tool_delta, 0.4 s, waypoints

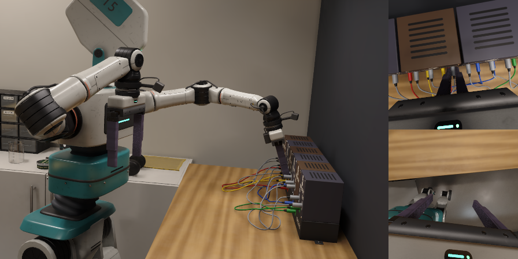R -166 308 1226, 0 100 0, -34 0 -94, 128. L 370 446 1699, 33 94 -3, -10 0 -99, 13. Base. Camera 552, 1 18 98, 100 -6 0

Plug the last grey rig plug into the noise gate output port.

R498501500 L498500498500501500515 B500500500
